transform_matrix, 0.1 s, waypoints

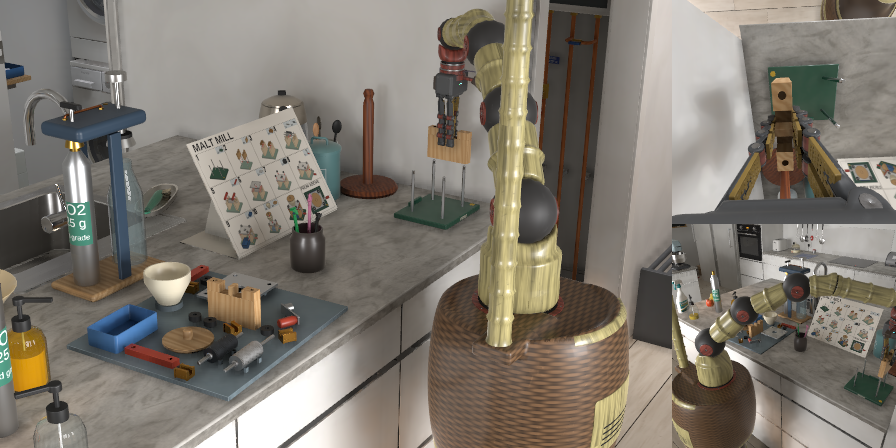R 551 -592 201, 0 1 -100, -3 100 1, 21. Base. Camera -794 1714 990, 56 -75 -36, -80 -60 0
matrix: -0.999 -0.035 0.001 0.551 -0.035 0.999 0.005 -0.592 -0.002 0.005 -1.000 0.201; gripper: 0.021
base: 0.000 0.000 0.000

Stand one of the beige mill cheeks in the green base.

matrix: -0.999 -0.035 0.001 0.548 -0.035 0.999 0.006 -0.591 -0.001 0.006 -1.000 0.189; gripper: 0.013
